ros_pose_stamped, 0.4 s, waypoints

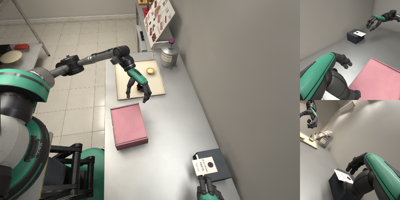R 688 -200 113, 28 65 -71, 28 65 71, 26, tips 15 27 124, 23 68 125, 6 68 126, -10 40 66, -21 39 60. L 499 200 148, -22 -50 -84, -89 45 -3, 68, tips 15 -5 125, 24 -88 125, 7 -88 125, -10 -40 66, -21 -39 59. Base. Camera 476 -228 740, 12 56 -82, 99 -16 3
right_pose: {position: {x: 0.6881, y: -0.1998, z: 0.1125}, orientation: {x: 0.184, y: 0.905, z: 0.375, w: 0.076}}
right_gripper: {position: 0.0261}
right_thumb: {thumb_x: 0.0150, thumb_y: 0.0265, thumb_z: 0.1242}
right_index: {index_x: 0.0233, index_y: 0.0676, index_z: 0.1249}
right_middle: {middle_x: 0.0058, middle_y: 0.0677, middle_z: 0.1256}
right_ring: {ring_x: -0.0100, ring_y: 0.0401, ring_z: 0.0662}
right_little: {little_x: -0.0215, little_y: 0.0391, little_z: 0.0598}
left_pose: {position: {x: 0.4993, y: 0.1997, z: 0.1475}, orientation: {x: 0.498, y: -0.819, z: 0.163, w: 0.234}}
left_gripper: {position: 0.0683}
left_thumb: {thumb_x: 0.0147, thumb_y: -0.0050, thumb_z: 0.1248}
left_index: {index_x: 0.0238, index_y: -0.0881, index_z: 0.1254}
left_middle: {middle_x: 0.0066, middle_y: -0.0885, middle_z: 0.1253}
left_ring: {ring_x: -0.0098, ring_y: -0.0399, ring_z: 0.0660}
left_little: {little_x: -0.0211, little_y: -0.0389, little_z: 0.0595}
base: {forward: 0.0000, left: 0.0000, turn_left: 0.000}

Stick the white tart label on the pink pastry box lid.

right_pose: {position: {x: 0.6867, y: -0.1981, z: 0.1139}, orientation: {x: 0.183, y: 0.906, z: 0.374, w: 0.077}}
right_gripper: {position: 0.0262}
right_thumb: {thumb_x: 0.0152, thumb_y: 0.0259, thumb_z: 0.1244}
right_middle: {middle_x: 0.0060, middle_y: 0.0684, middle_z: 0.1256}
right_ring: {ring_x: -0.0100, ring_y: 0.0401, ring_z: 0.0664}
right_little: {little_x: -0.0213, little_y: 0.0389, little_z: 0.0593}
left_pose: {position: {x: 0.4975, y: 0.2014, z: 0.1480}, orientation: {x: 0.497, y: -0.819, z: 0.164, w: 0.234}}
left_gripper: {position: 0.0685}
left_thumb: {thumb_x: 0.0149, thumb_y: -0.0050, thumb_z: 0.1248}
left_index: {index_x: 0.0238, index_y: -0.0883, index_z: 0.1254}
left_middle: {middle_x: 0.0059, middle_y: -0.0881, middle_z: 0.1254}
left_ring: {ring_x: -0.0098, ring_y: -0.0400, ring_z: 0.0657}
left_little: {little_x: -0.0208, little_y: -0.0388, little_z: 0.0595}
base: {forward: 0.0090, left: -0.0091, turn_left: 0.000}
